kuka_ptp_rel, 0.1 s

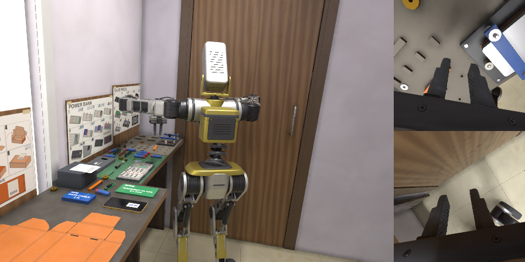R joints 96 31 -97 123 -103 101 -46, 384 -125 124, 28 -27 -92, -68 -74 1, 31. L joints 86 55 -89 102 -93 88 -122, 449 255 84, 0 0 -100, 18 -98 0, 27. Torso joints 366. Base. Camera -1261 398 515, 95 -23 -23, -22 -97 7

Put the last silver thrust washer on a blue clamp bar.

L: PTP_REL {A1 -0.79, A2 4.31, A3 0.02, A4 4.20, A5 -0.37, A6 -0.52, A7 3.73}
